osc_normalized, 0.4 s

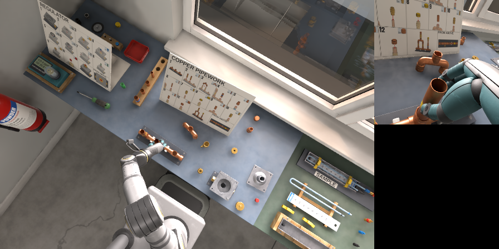R 354 273 113, 31 29 -91, 68 -73 0, 17, tips 13 24 104, 18 54 105, 3 53 105. Base. Camera 315 102 1176, 17 9 -98, 53 -85 2

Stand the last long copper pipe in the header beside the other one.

[0.000, 0.000, -0.006, 0.000, 0.000, 0.000, 0.96, 0.006, -0.002, 0.000, 0.000, 0.000, 0.000, 0.000, 0.000, 0.000, 0.000, 0.000, 0.000]
